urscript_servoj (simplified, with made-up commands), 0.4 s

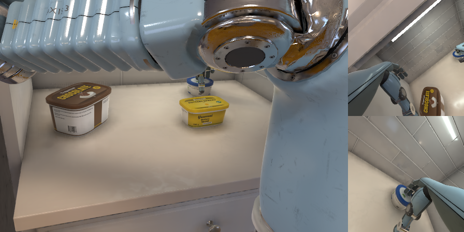R joints 72 26 -67 62 23 -74 78, 719 -95 959, 1 -9 -100, 93 -36 4, 108, tips 16 27 127, 25 151 128, 7 151 127, -11 152 123, -28 154 105. L joints 50 59 8 114 56 -109 29, 518 300 1250, 0 0 -100, -100 0 0, 108, tips 16 -23 126, 25 -155 127, 7 -155 127, -11 -156 122, -28 -156 103. Torso joints 452. Camera -215 353 1284, 85 -33 -41, -33 -94 7
right: servoj([1.2565, 0.4480, -1.1615, 1.0854, 0.4019, -1.2857, 1.3609])
right: rq_move(0)
right: set_thumb([0.016, 0.027, 0.127])
right: set_index([0.025, 0.151, 0.128])
right: set_middle([0.007, 0.151, 0.127])
right: set_ring([-0.011, 0.152, 0.123])
right: set_little([-0.028, 0.154, 0.105])
left: servoj([0.8808, 1.0268, 0.1336, 1.9969, 0.9845, -1.8980, 0.5011])
left: rq_move(0)
left: set_thumb([0.016, -0.023, 0.126])
left: set_index([0.025, -0.155, 0.127])
left: set_middle([0.007, -0.155, 0.127])
left: set_ring([-0.011, -0.156, 0.122])
left: set_little([-0.028, -0.156, 0.103])
set_torso([0.452])

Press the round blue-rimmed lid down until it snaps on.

right: servoj([1.2290, 0.4178, -1.1722, 1.0383, 0.3771, -1.2514, 1.3747])
right: rq_move(1)
right: set_thumb([0.016, 0.026, 0.127])
right: set_ring([-0.011, 0.152, 0.122])
left: servoj([0.8857, 1.0236, 0.1243, 1.9872, 0.9788, -1.8929, 0.4977])
